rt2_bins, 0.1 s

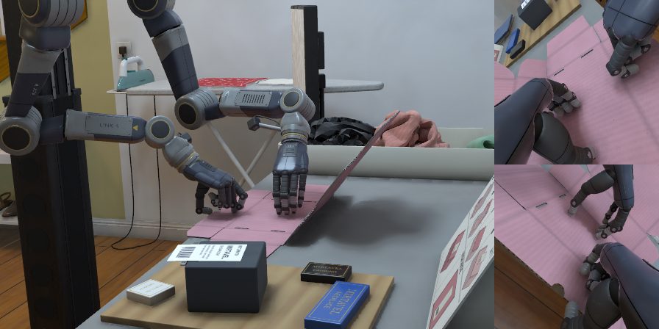R 332 4 758, 8 2 -100, 98 17 9, 27, tips 16 18 107, 16 76 108, 6 43 74, -10 40 66, -21 39 60. L 467 53 779, 0 0 -100, -11 99 0, 62, tips 15 -8 124, 21 -85 125, 4 -86 125, -13 -87 121, -26 -84 111. Base. Camera 954 -1437 1225, -35 91 -22, 94 35 -4

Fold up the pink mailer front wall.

0 128 128 128 128 128 128 183 128 128 128 128 128 128 128 128 128 128 128 128 128 128 128 127 128 124 128 128 128 88 128 128 128 128 128 128 128 128 128 128 128 128 128 128 128 128 128 128
